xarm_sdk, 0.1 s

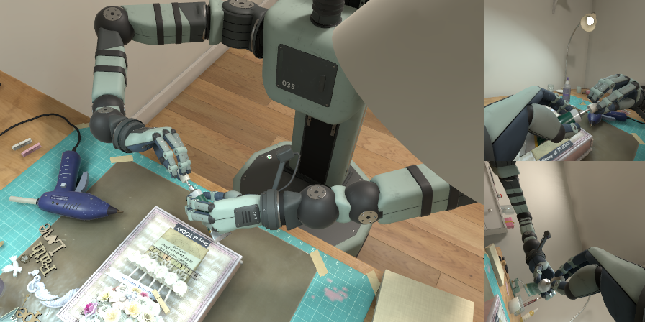R 514 -46 148, 32 87 -38, -28 47 84, 7, tips 12 28 105, 18 46 106, 3 50 105, -10 42 102. L 540 6 129, -6 -89 -45, -91 23 -34, 19, tips 13 -21 105, 19 -53 106, 5 -53 105, -9 -36 47. Camera 830 290 722, -53 -35 -77, -54 84 -1
right.set_servo_cartesian([514.4, -46.4, 147.6, 114.1, 23.0, 169.7])
right.set_gripper_position(74)
right.move_thumb(12.3, 28.1, 104.8)
right.move_index(17.5, 46.0, 105.6)
right.move_middle(3.1, 49.5, 105.3)
right.move_ring(-10.4, 42.4, 102.4)
left.set_servo_cartesian([539.5, 6.4, 128.8, -142.9, -55.8, -136.3])
left.set_gripper_position(200)
left.move_thumb(13.2, -21.4, 104.6)
left.move_index(19.1, -53.1, 105.6)
left.move_middle(5.0, -52.9, 105.4)
left.move_ring(-8.7, -36.0, 47.3)

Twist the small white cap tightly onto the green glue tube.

right.set_servo_cartesian([516.3, -41.3, 145.3, 114.0, 22.9, 169.7])
right.set_gripper_position(0)
right.move_thumb(14.1, 36.4, 102.4)
right.move_index(17.2, 38.7, 103.1)
right.move_middle(3.4, 48.8, 104.3)
right.move_ring(-10.4, 42.9, 102.4)
left.set_servo_cartesian([539.9, 6.9, 129.1, -142.4, -56.4, -136.7])
left.set_gripper_position(44)
left.move_thumb(13.6, -30.4, 102.4)
left.move_index(18.9, -47.7, 104.1)
left.move_middle(4.7, -49.0, 103.4)
left.move_ring(-8.7, -36.0, 47.2)
